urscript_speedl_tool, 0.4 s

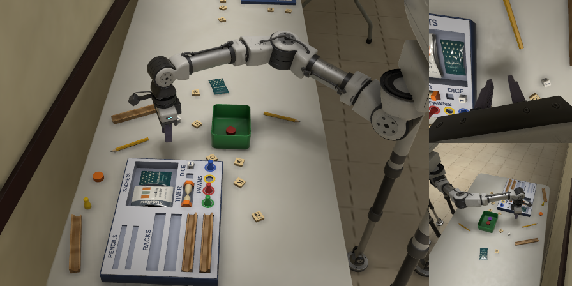R -136 985 1081, 0 100 0, -30 0 96, 32. Base. Camera 1056, 0 69 73, 100 -1 0

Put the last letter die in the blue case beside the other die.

speedl(in_tool([-0.104, 0.201, 0.021, 0.01, 0.00, -0.41]), a=5)
rq_move(181)
set_base([0.000, 0.000, 0.000])
